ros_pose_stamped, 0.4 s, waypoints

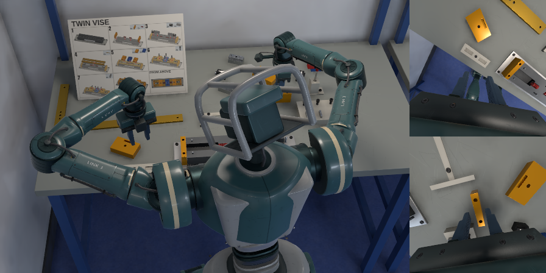R 585 -294 73, -1 -1 -100, 98 -18 -1, 34. L 376 252 176, 1 -1 -100, 21 -98 1, 39. Base. Camera -715 307 1409, 64 -16 -75, -24 -97 -1
right_pose: {position: {x: 0.5850, y: -0.2942, z: 0.0732}, orientation: {x: -0.767, y: -0.641, z: 0.006, w: 0.000}}
right_gripper: {position: 0.0338}
left_pose: {position: {x: 0.3762, y: 0.2519, z: 0.1755}, orientation: {x: 0.994, y: 0.105, z: 0.004, w: 0.005}}
left_gripper: {position: 0.0390}
base: {forward: 0.0000, left: 0.0000, turn_left: 0.000}

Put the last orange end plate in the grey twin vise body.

right_pose: {position: {x: 0.5851, y: -0.2974, z: 0.0382}, orientation: {x: -0.773, y: -0.635, z: 0.001, w: -0.002}}
left_pose: {position: {x: 0.3764, y: 0.2518, z: 0.1754}, orientation: {x: 0.994, y: 0.105, z: 0.004, w: 0.004}}
base: {forward: -0.0002, left: 0.0000, turn_left: 0.000}
